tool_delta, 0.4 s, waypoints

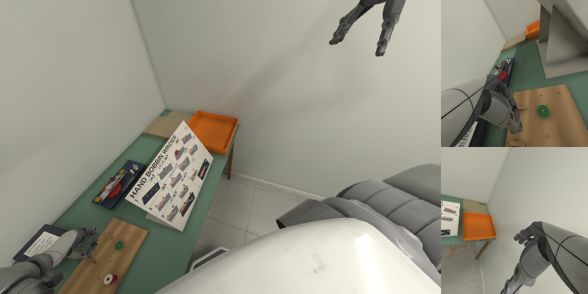R 373 121 479, 0 100 0, -45 0 90, 104, tips 9 -10 133, 25 112 135, 7 113 135, -11 113 131. L -469 652 82, 11 99 1, 16 0 -99, 1, tips 18 -39 122, 19 -65 124, 7 -47 75, -11 -44 66. Base. Camera 736, 0 76 66, 100 0 0

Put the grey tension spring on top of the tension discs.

R500500500500500500500 L520350496503500475499t500498499i500503499m500500500r500500500 B500500500
